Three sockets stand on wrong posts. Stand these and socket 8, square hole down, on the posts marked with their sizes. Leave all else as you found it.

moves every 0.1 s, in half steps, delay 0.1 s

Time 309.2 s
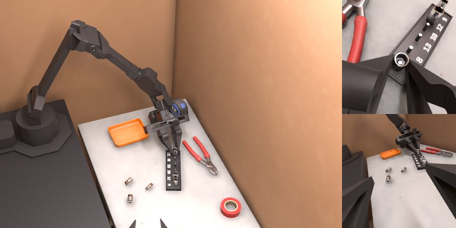C545 R496827476505511599600498496066 L509854558525574437405504468015

hold
hold
L502492501
L506464500500500494500
L513430499502502490500
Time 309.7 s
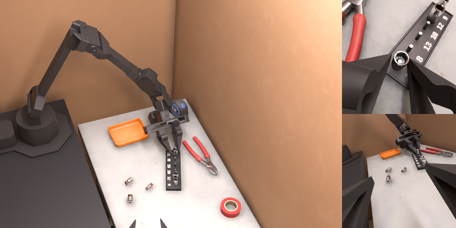C545 R496827476505511599600498496066 L509855558524574437405504468021

L516404498505510481500
L517384494508524469500
L515392484514550452500
L507408477519576439505
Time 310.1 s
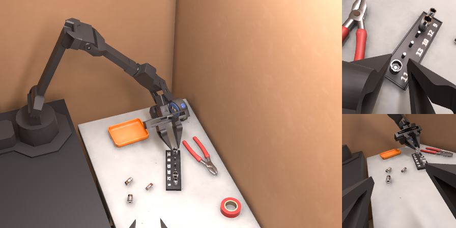C545 R496827476505511599600498496066 L509847557524574437404510475021

L499422470523596428500
L495428468523604423500
L491432467521608422500
L491436469519608422500
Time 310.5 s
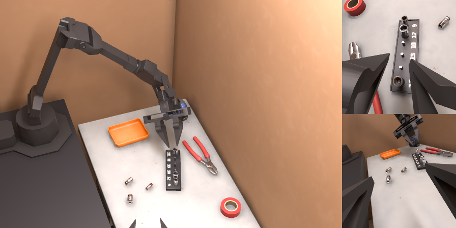C545 R496827476505511599600498496066 L507840552515574435417546533026

L489444468517610423500
L487454467514610424500
L488460465509612426500
L488468465506612427500
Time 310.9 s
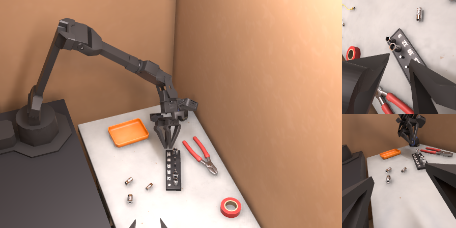C545 R496827476505511599600498496066 L504837548504575434465563570026

L488476465503612430500
L488486465500614434500
L486498463496614437500
L485504462493616440500
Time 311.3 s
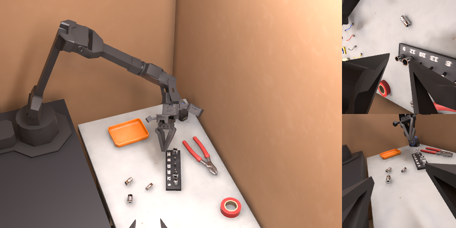C545 R496827476505511599600498496066 L501835543492577436536562570026

L484510464490616443500
L486512465487618444500
L486516465482618446500
L486518465479618449500
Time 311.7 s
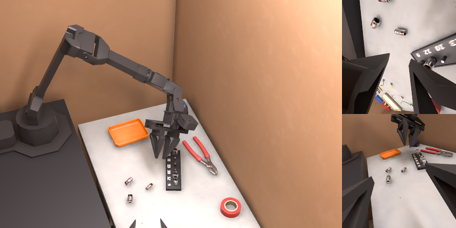C545 R496827476505511599600498496066 L498838538477578442586544526026

L488520465477612455500
L489520468475606458500
L489518472475594465500
L490516475477582472500
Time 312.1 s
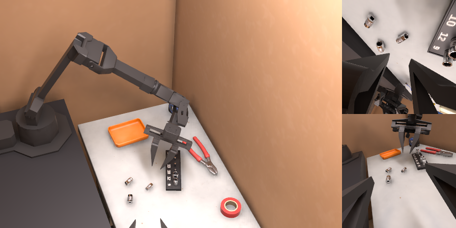C545 R496827476505511599600498496066 L495842533463579451591520464026

L493516480481566478500
L496516483483552483500
L501518487488534487500
L503518493
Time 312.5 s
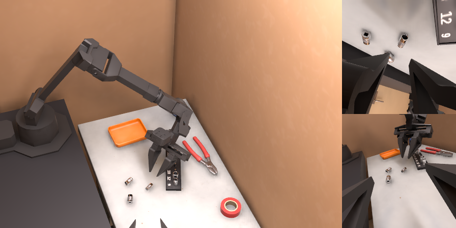C545 R496827476505511599600498496066 L493846531455578457573505432026

L504512495498508495500
hold
hold
hold
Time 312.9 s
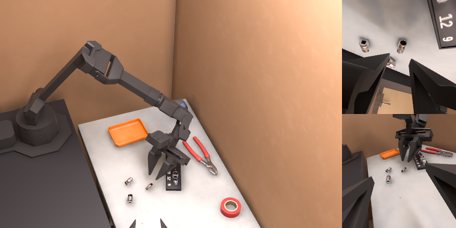C545 R496827476505511599600498496066 L492849531454578458570503428026

L501504492
L494512489
L486524482
L483532478498498499500
L484530481
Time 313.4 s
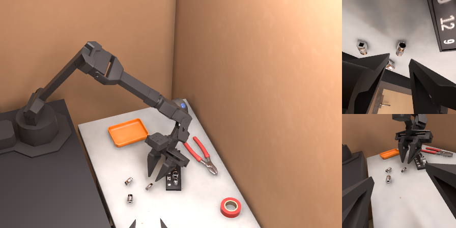C545 R496827476505511599600498496066 L492850530455579459570502428026

L489526485
L492518488
L495514492
L497508492498500499500
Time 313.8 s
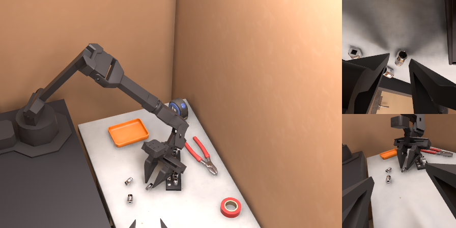C545 R496827476505511599600498496066 L489855528455579458570502429026

hold
hold
L498502495498500499474
hold
hold
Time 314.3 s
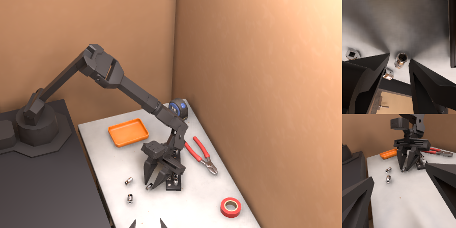C545 R496827476505511599600498496066 L489856527455578457570502429024

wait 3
L504468495500502496500
L511436494500502489500
L517410500509502482500
L526392510520504471500
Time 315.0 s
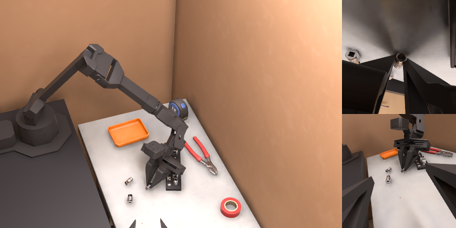C545 R496827476505511599600498496066 L489856527454578458570502429011

L536400524541508454500
L542418535561514440500
L548430542573518425500
L550434543576522418500
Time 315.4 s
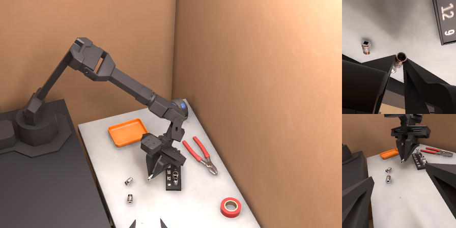C545 R496827476505511599600498496066 L492846531466591476568506427011

L555434542573528410500
L555432540567534408500
L556432538560544405500
L555434536551554406500
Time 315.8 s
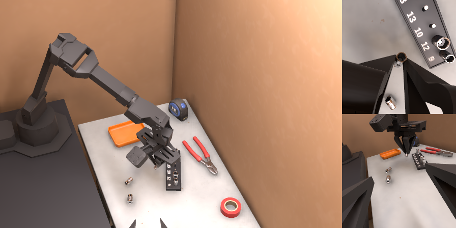C545 R496827476505511599600498496066 L499842539506598519563511423011

L551442534539562414500
L547450535529568425500
L540460535516568440500
L534472534506568455500
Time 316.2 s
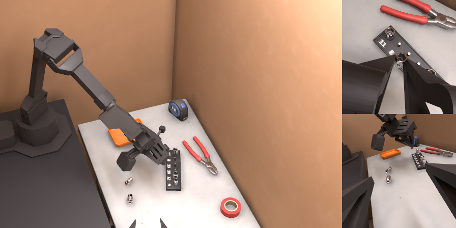C545 R496827476505511599600498496066 L507837547559574532539508408011

L528492528502558473500
L520520514501540487500
L517534500502522494500
L511540494
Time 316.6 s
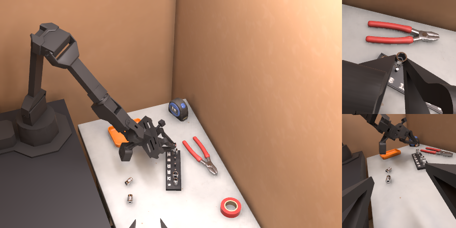C545 R496827476505511599600498496066 L511838550575565515515505401011

L507534494
hold
L503504497
hold
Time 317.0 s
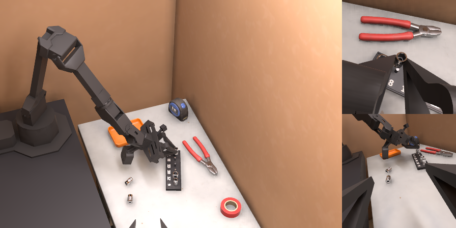C545 R496827476505511599600498496066 L512844550575565512511506401011

L503496497501500498500
hold
hold
L496498500
L490502503
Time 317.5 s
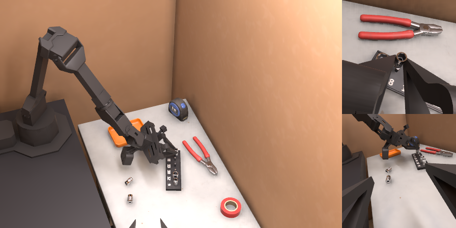C545 R496827476505511599600498496066 L512844550575565512511506401011

L492506499
L500506494
L506508490
L508508490
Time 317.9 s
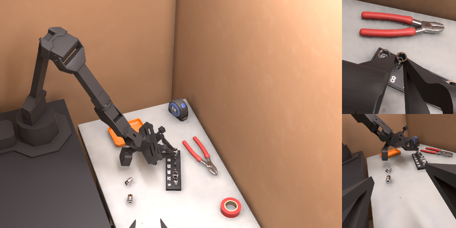C545 R496827476505511599600498496066 L511846549575565513511507401011

L510506491
L511502494
hold
L506502496
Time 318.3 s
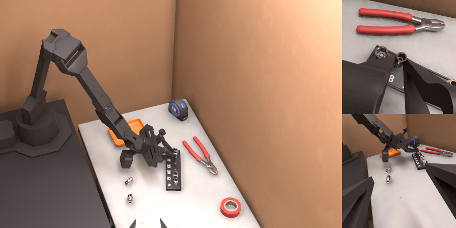C545 R496827476505511599600498496066 L511847549575565513511507401011

hold
hold
L503504497
L501510498
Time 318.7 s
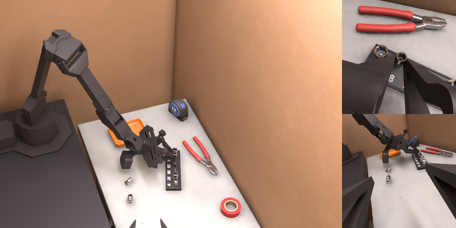C545 R496827476505511599600498496066 L511848549575565513511507401011

L500514500
L499514502
L499510502
hold
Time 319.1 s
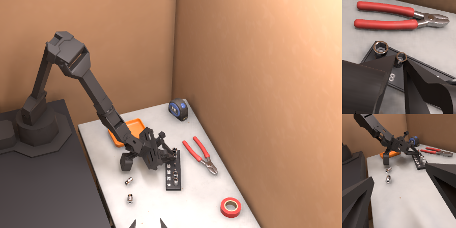C545 R496827476505511599600498496066 L511851549575565512511506401011

hold
hold
L497504501500500500510
L497504501500500500506
hold
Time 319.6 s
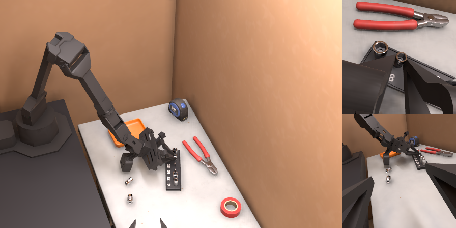C545 R496827476505511599600498496066 L511851549576564512511506401013

hold
L504478501499500497500
L508444501498500493500
L507412498497500490500
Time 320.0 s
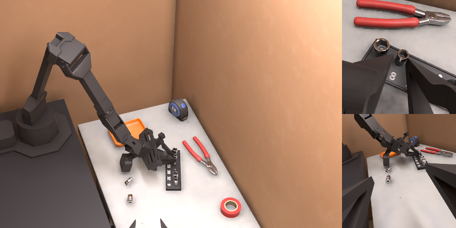C545 R496827476505511599600498496066 L511852549575565513511507401017

L503380493494500487500
L488368491494500487500
L470368489496498488500
L460378491497498490540
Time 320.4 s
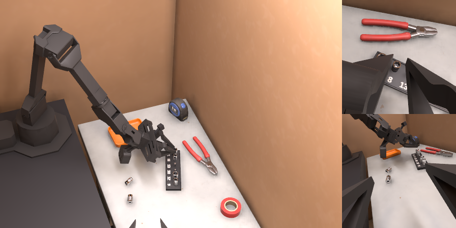C545 R496827476505511599600498496066 L510839549577563513510507401017

L458392493497498490540
L465410495497498492531
L474428496
L482446497
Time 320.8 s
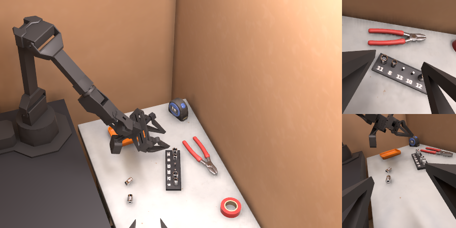C545 R496827476505511599600498496066 L504826548578561513511508401066

L490460498496498494500
hold
hold
hold
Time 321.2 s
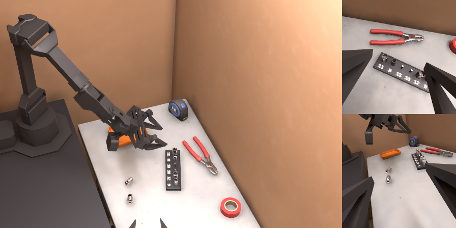C545 R496827476505511599600498496066 L502823547578562513512507401066

hold
hold
hold
hold
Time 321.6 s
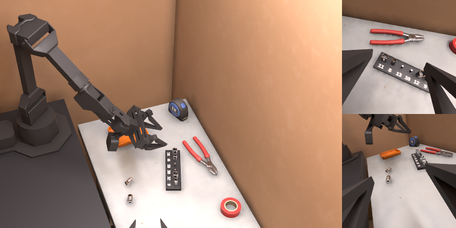C545 R496827476505511599600498496066 L502823547578562513512507401066

hold
hold
hold
hold
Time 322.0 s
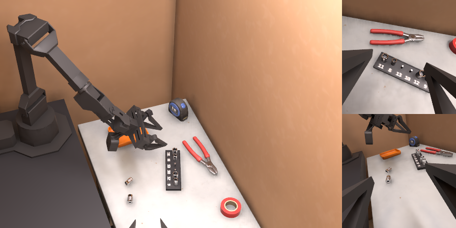C545 R496827476505511599600498496066 L502823547578562513512507401066

done
